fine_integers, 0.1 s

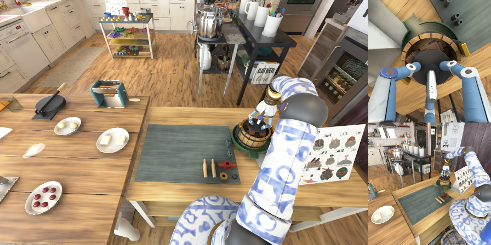R 592 -237 175, 0 0 -100, 93 37 0, 46, tips 0 -30 146, 28 16 146, -27 16 146. Base. Camera 19 153 795, 68 1 -74, 2 -100 0
59237,-23732,17462,17662,25976,-19,4622,0,-2978,14602,2793,1614,14634,-2682,1612,14639,0,0,0

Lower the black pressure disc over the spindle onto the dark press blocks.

59255,-23725,17439,17660,25977,-24,5048,0,-3032,14700,3079,1714,14637,-2933,1604,14640,3,2,1
